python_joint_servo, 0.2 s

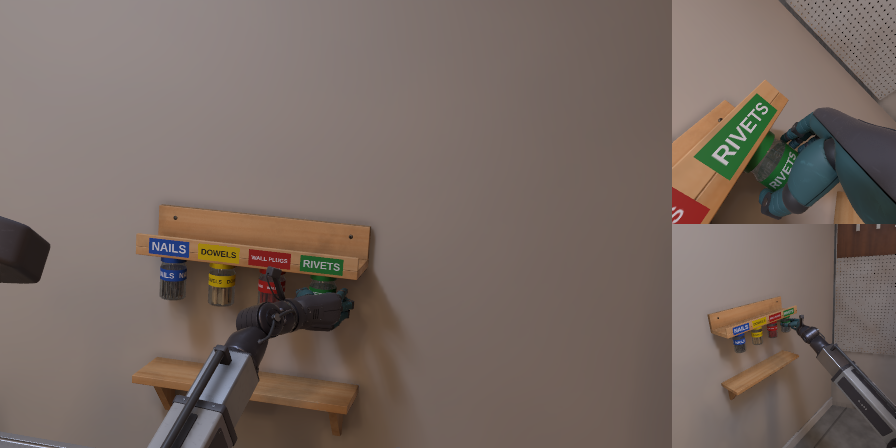R joints 8 123 100 -30 -37 115, 750 -143 1128, 98 19 -1, 19 -98 0, 66, tips 15 7 122, 21 88 123, 4 88 123, -13 89 120, -28 89 104. Torso joints 302. Base. Camera -980 -524 1588, 96 20 -17, 22 -97 7
arm.servo_j([0.148, 2.141, 0.100, -0.525, -0.648, 2.005])
arm.gripper.move(0.066)
arm.move_thumb(0.015, 0.007, 0.122)
arm.move_index(0.021, 0.088, 0.123)
arm.move_middle(0.004, 0.088, 0.123)
arm.move_ring(-0.013, 0.089, 0.120)
arm.move_little(-0.028, 0.089, 0.104)
torso.move(0.302)
base.move(0.000, 0.000, 0.000)

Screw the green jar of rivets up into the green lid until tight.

arm.servo_j([0.019, 2.117, 0.122, -1.049, -0.890, 2.411])
arm.gripper.move(0.067)
arm.move_thumb(0.015, 0.006, 0.122)
arm.move_middle(0.004, 0.087, 0.123)
arm.move_ring(-0.013, 0.088, 0.120)
